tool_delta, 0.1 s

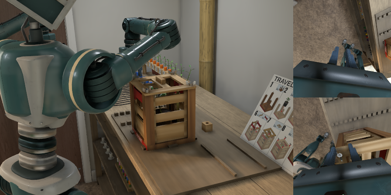R -69 368 1354, 0 100 -1, 94 1 33, 39. L -470 310 1442, 0 100 -1, 94 0 -34, 22. Base. Camera 638, -1 33 94, 100 4 0

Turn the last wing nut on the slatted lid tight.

R502517500500501498499 L500501500 B500500500
